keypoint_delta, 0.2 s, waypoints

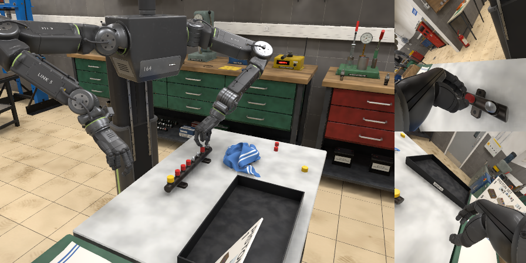R -210 427 727, -1 100 0, 85 1 -53, 31, tips 13 18 105, 20 61 105, 5 61 106, -8 34 55, -18 33 50. L 26 521 1093, 0 100 0, 90 0 44, 14, tips 12 -25 105, 21 -52 106, 6 -51 106, -9 -35 49, -18 -34 45. Base. Camera 603, 0 40 92, 100 -1 0

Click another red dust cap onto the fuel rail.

R500500500500500500500500500t500500500i500500500m500500500r500500500l500500500 L528472509509501509491501490t500507500i500492500m500491500r500500502l500501502 B500500500
